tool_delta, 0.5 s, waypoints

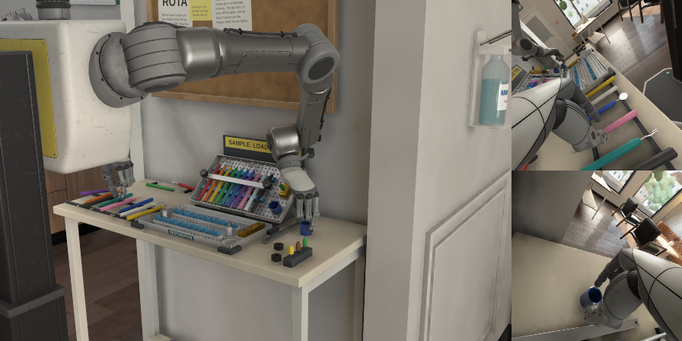R 124 514 1436, 0 100 -1, 40 -1 -92, 26, tips 14 21 134, 17 80 135, 6 47 80, -11 44 71. L -419 499 1672, 6 100 -4, -80 7 60, 7, tips 16 -33 134, 17 -67 136, 7 -47 80, -11 -43 71. Camera 545, 0 25 97, 100 1 0

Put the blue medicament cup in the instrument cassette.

R500501500500500500492t501505500i500496500m500500500r500500500 L500500500500500500499t501500500i500500500m500500500r500500499
